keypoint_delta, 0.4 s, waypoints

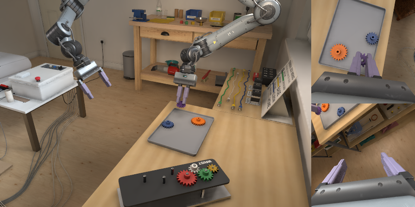R -243 446 952, 52 84 -16, -62 24 -75, 94. L 123 482 928, -18 87 -46, -93 0 36, 17. Base. Camera 573, 1 47 88, 100 -2 0

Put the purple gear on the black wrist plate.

R500500500 L472484351523499490494499504 B500500500
